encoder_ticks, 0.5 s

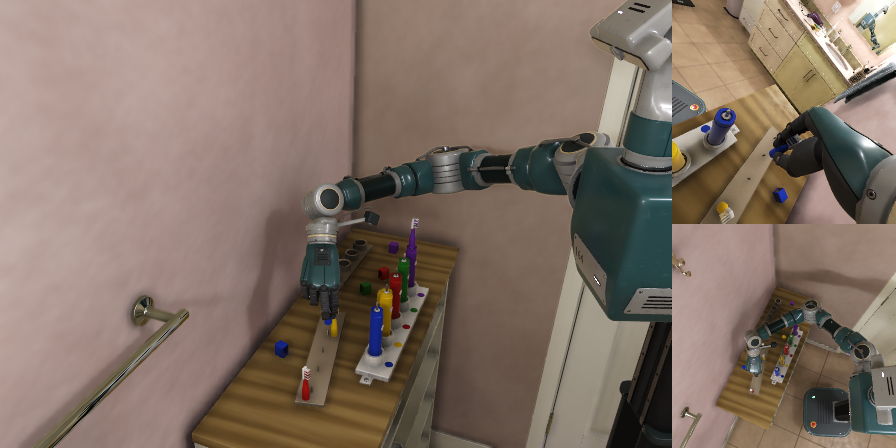R joints 58 51 -64 88 103 -72 -65, 525 -160 1009, 1 0 -100, -4 100 0, 5, tips 15 35 124, 24 53 126, 7 56 126, -10 41 57, -22 40 52. Torso joints 828. Base. Camera 490 792 1703, 2 -89 -46, -100 -3 1
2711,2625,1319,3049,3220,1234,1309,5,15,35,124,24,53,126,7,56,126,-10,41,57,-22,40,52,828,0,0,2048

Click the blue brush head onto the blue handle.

2719,2758,1342,3270,3289,1191,1344,0,18,53,117,21,42,122,6,45,120,-10,42,56,-22,42,50,828,0,0,2048
